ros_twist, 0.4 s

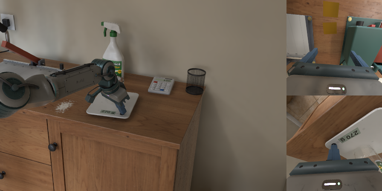R 599 -651 833, 39 -21 -90, 47 88 0, 0. L 724 240 955, 0 0 -100, 0 100 0, 110. Camera -428 -1066 1444, 85 28 -44, 33 -94 4

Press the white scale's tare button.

right_twist: {linear: {x: -0.008, y: -0.004, z: 0.072}, angular: {x: 0.00, y: 0.00, z: 0.00}}
right_gripper: {position: 0.000}
left_twist: {linear: {x: 0.001, y: 0.000, z: -0.001}, angular: {x: 0.00, y: 0.00, z: 0.00}}
left_gripper: {position: 0.110}
